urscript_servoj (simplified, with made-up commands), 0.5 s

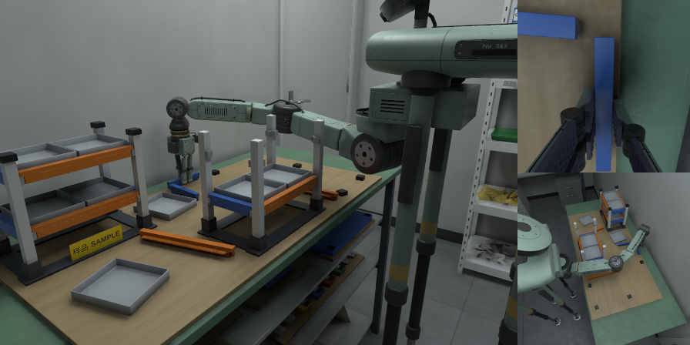R joints 20 97 -88 60 95 -96 -49, 868 118 36, -1 0 -100, 100 -2 -1, 16. Torso joints 613. Base. Camera -94 958 461, 57 -76 -31, -80 -60 -1
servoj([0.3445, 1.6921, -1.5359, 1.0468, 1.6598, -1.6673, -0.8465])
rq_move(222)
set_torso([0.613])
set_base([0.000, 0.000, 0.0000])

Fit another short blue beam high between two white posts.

servoj([0.3408, 1.7117, -1.5189, 1.0374, 1.6670, -1.6921, -0.8492])
rq_move(238)
